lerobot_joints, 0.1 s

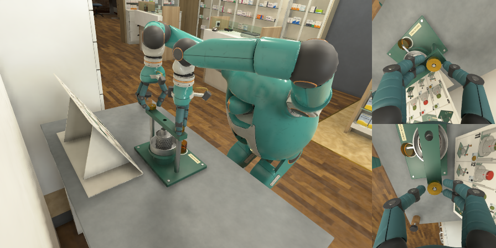R joints 130 54 -78 94 -72 94 -117, 508 -75 208, 1 1 -100, 99 11 1, 34, tips 0 -26 145, 12 25 146, -12 25 146. L joints 148 60 -103 102 -59 80 123, 479 99 206, 0 0 -100, 53 85 0, 35, tips 0 26 146, 12 -26 146, -12 -26 147. Torso joints 376. Base. Camera 772 640 590, -43 -74 -52, -89 46 8
{"right_j1.pos": 130.2, "right_j2.pos": 54.4, "right_j3.pos": -78.1, "right_j4.pos": 94.1, "right_j5.pos": -71.6, "right_j6.pos": 94.1, "right_j7.pos": -117.1, "right_grip.pos": 27, "right_thumb_x.pos": 0.0, "right_thumb_y.pos": -25.9, "right_thumb_z.pos": 144.8, "right_index_x.pos": 11.5, "right_index_y.pos": 25.4, "right_index_z.pos": 146.4, "right_middle_x.pos": -11.5, "right_middle_y.pos": 25.4, "right_middle_z.pos": 146.2, "left_j1.pos": 147.8, "left_j2.pos": 59.9, "left_j3.pos": -102.9, "left_j4.pos": 102.3, "left_j5.pos": -59.2, "left_j6.pos": 80.0, "left_j7.pos": 123.0, "left_grip.pos": 28, "left_thumb_x.pos": 0.0, "left_thumb_y.pos": 26.5, "left_thumb_z.pos": 145.5, "left_index_x.pos": 11.5, "left_index_y.pos": -25.5, "left_index_z.pos": 146.3, "left_middle_x.pos": -11.5, "left_middle_y.pos": -25.7, "left_middle_z.pos": 146.6, "t1.pos": 375.7, "forward.pos": 0.0, "left.pos": 0.0, "turn_left.pos": 0.0}

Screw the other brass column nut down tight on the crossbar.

{"right_j1.pos": 128.2, "right_j2.pos": 54.0, "right_j3.pos": -75.0, "right_j4.pos": 94.0, "right_j5.pos": -73.2, "right_j6.pos": 96.2, "right_j7.pos": -146.7, "right_grip.pos": 27, "right_thumb_x.pos": 0.0, "right_thumb_y.pos": -26.0, "right_thumb_z.pos": 144.8, "right_index_x.pos": 11.5, "right_index_y.pos": 25.5, "right_index_z.pos": 146.3, "right_middle_x.pos": -11.5, "right_middle_y.pos": 25.6, "right_middle_z.pos": 145.9, "left_j1.pos": 151.2, "left_j2.pos": 59.3, "left_j3.pos": -107.5, "left_j4.pos": 102.4, "left_j5.pos": -56.9, "left_j6.pos": 77.6, "left_j7.pos": 152.0, "left_grip.pos": 28, "left_thumb_x.pos": 0.0, "left_thumb_y.pos": 26.9, "left_thumb_z.pos": 145.5, "left_index_x.pos": 11.5, "left_index_y.pos": -25.7, "left_index_z.pos": 146.2, "left_middle_x.pos": -11.5, "left_middle_y.pos": -25.6, "left_middle_z.pos": 146.6, "t1.pos": 375.5, "forward.pos": 0.0, "left.pos": -0.1, "turn_left.pos": 0.0}
